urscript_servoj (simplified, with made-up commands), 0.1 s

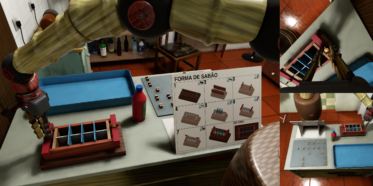R joints -47 60 16 46 -1 56 101, 576 587 110, 1 0 -100, 80 60 1, 25. Torso joints 268. Base. Camera -14 502 678, 71 -35 -61, -44 -90 1
servoj([-0.8236, 1.0540, 0.2874, 0.8021, -0.0107, 0.9837, 1.7617])
rq_move(206)
set_torso([0.268])
set_base([0.000, 0.000, 0.0000])

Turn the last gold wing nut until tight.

servoj([-0.8242, 1.0420, 0.2865, 0.8083, -0.0108, 0.9904, 1.7621])
